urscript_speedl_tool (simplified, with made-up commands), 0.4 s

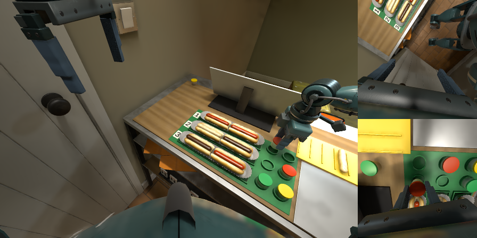R 366 410 306, 0 100 -1, -37 -1 -93, 39. L -139 105 239, 1 100 0, -22 0 -98, 110. Base. Head 0 44. Camera 479, 0 70 72, 100 0 0

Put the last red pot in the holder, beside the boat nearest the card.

right: speedl(in_tool([0.000, 0.001, 0.017, 0.00, 0.00, 0.01]), a=5)
right: rq_move(169)
left: speedl(in_tool([0.000, 0.000, 0.000, 0.00, 0.00, 0.00]), a=5)
left: rq_move(1)
set_base([0.000, 0.000, 0.000])
set_head([0.00, 0.00])
